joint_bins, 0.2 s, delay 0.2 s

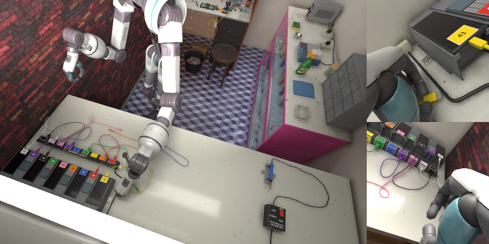R joints 25 5 -17 128 11 -107 5, 547 -54 199, 0 0 -100, 94 34 0, 2, tips 24 42 133, 27 75 135, 9 54 93. L joints 32 30 18 66 31 -65 -12, 717 655 -3, 2 -9 -100, -97 -25 0, 2, tips 24 -42 132, 27 -74 134, 9 -54 91. Torso joints 568. Base. Camera 647 985 1102, -37 -34 -86, -73 68 5

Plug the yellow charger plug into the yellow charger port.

128 128 128 128 128 128 128 4 128 128 128 128 128 128 128 128 128 128 128 128 130 128 127 129 1 128 127 128 128 129 127 128 128 126 128 128 128 128
